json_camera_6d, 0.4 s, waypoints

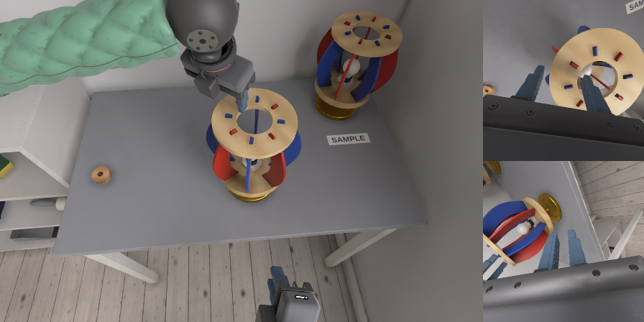R 59 204 471, -8 -26 96, -18 96 24, 15. L -28 -123 536, 10 28 95, 86 46 -22, 60. Base. Camera 697, 0 -51 -86
{"right": {"position": [0.059, 0.204, 0.471], "rotation": [0.981, 0.150, 0.125, -0.176, 0.955, 0.238], "gripper": 0.015}, "left": {"position": [-0.028, -0.123, 0.536], "rotation": [0.502, -0.841, 0.199, 0.859, 0.460, -0.224], "gripper": 0.060}, "base": [0.000, 0.000, 0.000]}

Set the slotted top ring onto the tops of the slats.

{"right": {"position": [0.059, 0.204, 0.471], "rotation": [0.981, 0.150, 0.125, -0.176, 0.955, 0.238], "gripper": 0.015}, "left": {"position": [-0.064, -0.147, 0.490], "rotation": [0.469, -0.883, -0.015, 0.863, 0.462, -0.203], "gripper": 0.060}, "base": [0.000, 0.000, 0.000]}
